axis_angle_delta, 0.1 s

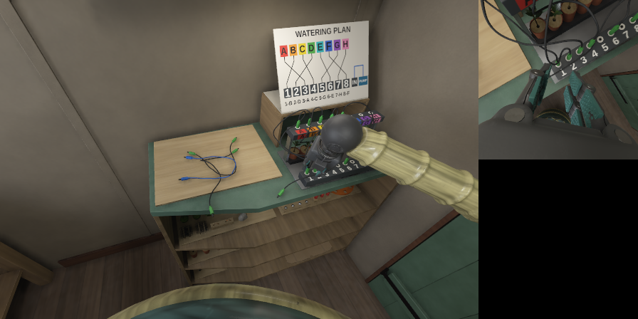R 659 -131 1013, 44 2 -90, -28 -95 -16, 35. Base. Camera 131 15 1520, 70 14 -70, 20 -98 0

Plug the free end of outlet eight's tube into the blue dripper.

position: -0.7 3.3 -1.0; rotation: 0.07 0.93 -0.36 9.5; gripper: 5.0
base: 0.0 0.0 0.0
